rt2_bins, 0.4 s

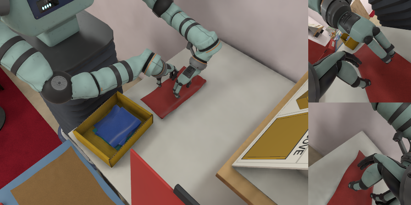R 374 184 36, -1 0 -100, 13 99 0, 50, tips 12 8 104, 18 71 105, 4 70 105. L 453 191 36, 0 0 -100, 6 100 0, 50, tips 12 -8 104, 18 -70 105, 3 -70 105. Base. Camera 773 -317 780, -40 43 -81, 74 67 -1

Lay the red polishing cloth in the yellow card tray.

0 128 132 125 128 128 128 96 128 128 128 128 128 128 128 128 128 127 124 124 128 128 128 98 128 128 128 128 128 128 128 128 128 128 128 128
